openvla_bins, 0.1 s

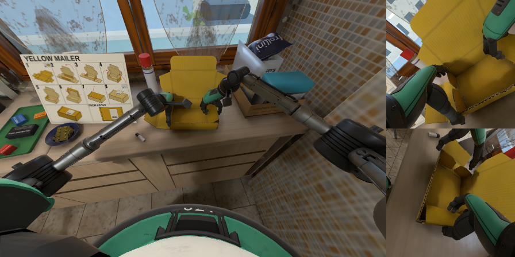R 93 -81 625, 21 53 82, -93 -17 34, 44, tips 15 17 124, 24 76 126, 6 77 125, -10 40 66, -21 39 60. L -103 -77 587, 1 46 89, -1 89 -46, 96, tips 15 20 119, 21 -113 120, 4 -113 121, -12 -114 118, -29 -111 98. Base. Head 3 50. Camera 493, 0 -61 -79

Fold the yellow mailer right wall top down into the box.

128 128 128 128 128 128 107 128 128 128 128 128 128 128 128 128 128 128 128 128 128 128 128 128 128 128 128 128 255 128 128 128 128 128 128 128 129 129 128 128 128 128 128 128 128 128 128 128 128
